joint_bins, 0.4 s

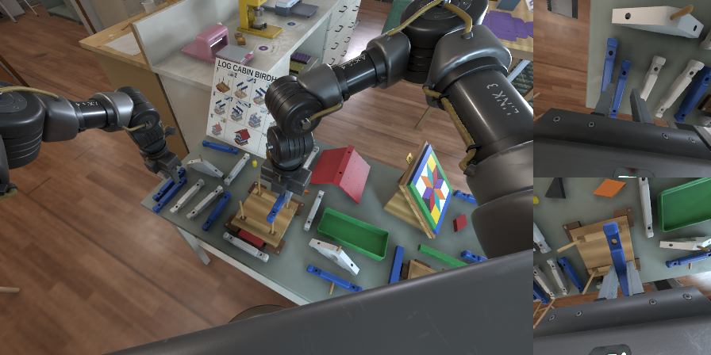R joints 98 17 -113 118 -68 -2 49, 430 -126 160, 0 0 -100, -65 -76 0, 17. L joints 90 11 -129 62 -55 18 -74, 629 200 73, 0 -1 -100, -65 -76 0, 30. Torso joints 785. Base. Head -12 54. Camera 122 -16 691, 58 -12 -81, -21 -98 0

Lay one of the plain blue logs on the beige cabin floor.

125 128 126 125 129 125 125 21 128 128 128 128 128 128 128 70 128 128 128 128 128 128
